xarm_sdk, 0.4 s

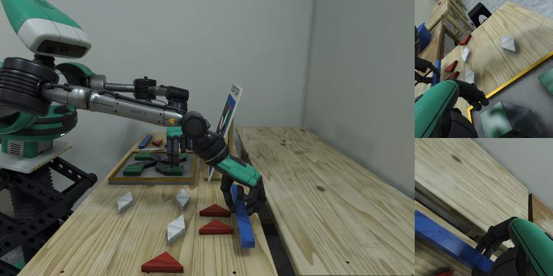R 726 -396 842, 0 0 -100, 100 1 0, 20, tips 15 29 124, 24 65 125, 6 65 125, -10 40 60, -21 40 54. L 544 -126 858, 4 -2 -100, -6 100 -2, 59, tips 15 -10 125, 24 -83 125, 7 -84 126, -10 -41 63, -22 -40 57. Base. Camera 652 -926 1155, -1 96 -27, 100 1 0
right.set_servo_cartesian([726.1, -395.7, 842.3, 180.0, -0.1, 90.3])
right.set_gripper_position(179)
right.move_thumb(14.9, 29.4, 123.9)
right.move_index(23.9, 64.7, 124.9)
right.move_middle(6.3, 64.7, 125.3)
right.move_ring(-9.6, 39.9, 59.8)
right.move_little(-20.7, 39.7, 54.1)
left.set_servo_cartesian([543.5, -125.7, 858.3, -178.9, 2.2, -176.3])
left.set_gripper_position(520)
left.move_thumb(15.2, -9.9, 124.6)
left.move_index(23.9, -83.5, 125.4)
left.move_middle(6.6, -83.7, 125.6)
left.move_ring(-9.8, -41.2, 62.6)
left.move_little(-22.0, -39.9, 56.8)
base.move(0.0, 0.0, 0.0)

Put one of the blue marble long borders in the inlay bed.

right.set_servo_cartesian([671.6, -372.6, 894.9, 179.9, -0.1, 90.3])
right.set_gripper_position(49)
right.move_thumb(15.9, 42.3, 120.3)
right.move_index(23.3, 58.8, 123.0)
right.move_middle(5.5, 57.6, 122.1)
right.move_ring(-10.5, 41.6, 56.1)
right.move_little(-21.0, 40.8, 51.8)
left.set_servo_cartesian([549.8, -53.5, 882.9, -178.9, 1.4, -157.6])
left.set_gripper_position(410)
left.move_thumb(15.2, -18.1, 123.6)
left.move_index(23.9, -78.0, 125.4)
left.move_middle(6.6, -78.0, 124.7)
left.move_ring(-10.7, -40.2, 65.5)
left.move_little(-21.0, -38.9, 59.5)
base.move(0.1, 0.0, 0.0)
